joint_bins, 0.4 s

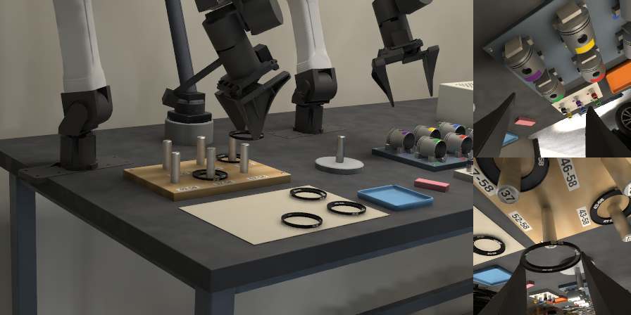R joints 33 -9 122 42 71 -35, 292 -114 91, 16 49 -86, -95 31 0, 59. L joints 7 -20 124 48 91 -41, 328 300 122, 47 -4 -88, 66 68 32, 75. Camera 1238 -1016 361, -71 66 -24, 67 74 5

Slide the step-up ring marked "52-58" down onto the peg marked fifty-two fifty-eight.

128 132 141 113 128 128 187 128 128 128 128 128 128 255
